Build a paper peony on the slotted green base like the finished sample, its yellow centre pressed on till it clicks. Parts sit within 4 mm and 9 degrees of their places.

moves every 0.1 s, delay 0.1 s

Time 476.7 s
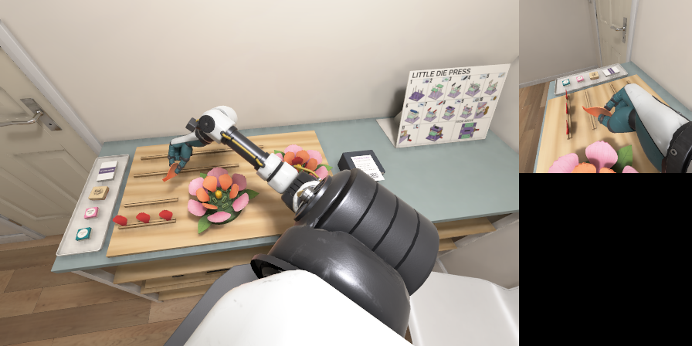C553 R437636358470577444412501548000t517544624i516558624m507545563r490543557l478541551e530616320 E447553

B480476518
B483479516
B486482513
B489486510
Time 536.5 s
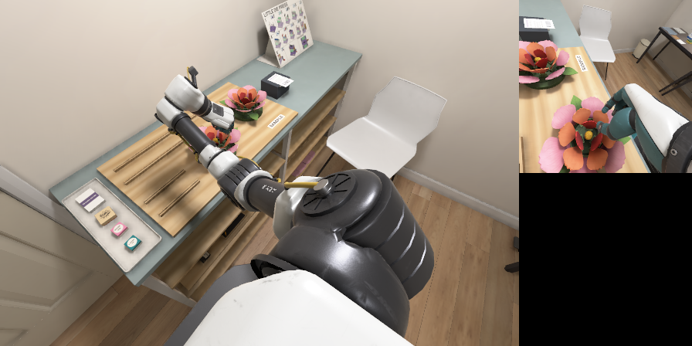C553 R469630404485595529599513512023t515521625i515573626m507544574r490541566l478539560e493605323 E447553

R499489499t501470499i500529499
Rt501479498i501519498
R501498498t500489498i500510498
Ri500504499
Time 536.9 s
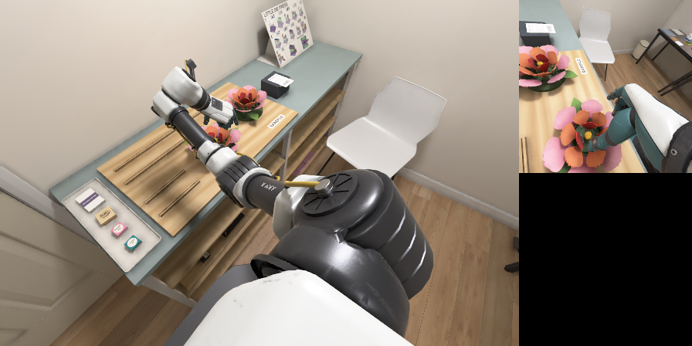C553 R469628404485595529599512512070t515489623i515604624m507544574r490541566l478539560e492604323 E447553

hold
hold
hold
hold
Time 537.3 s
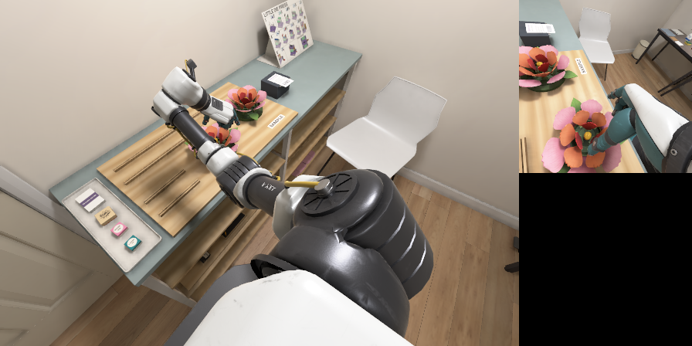C553 R469628404485595529599512512072t515488623i515605624m507544574r490541566l478539560e492605323 E447553

hold
hold
hold
hold
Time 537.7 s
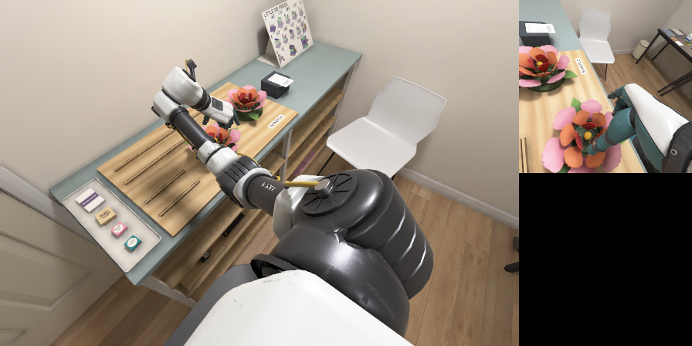C553 R469628404485595529599512512072t515488623i515605624m507544574r490541566l478539560e492605323 E447553

done
